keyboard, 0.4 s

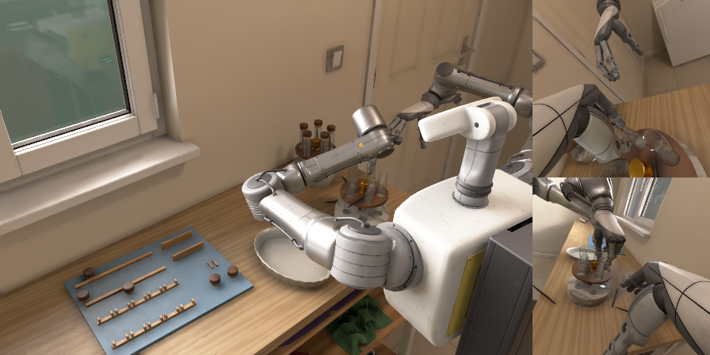R 459 775 1409, -12 93 -35, -97 -18 -16, 104, tips 9 -10 133, 25 112 135, 6 113 135, -11 113 131. L 319 786 1284, -1 100 1, -34 1 -94, 9, tips 16 -34 134, 17 -70 135, 7 -49 68, -11 -47 60. Base. Camera 1799, 0 54 84, 100 1 0

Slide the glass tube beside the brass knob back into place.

L> a1 f5 x9 thumb 1 -2 -2 index 1 2 -2
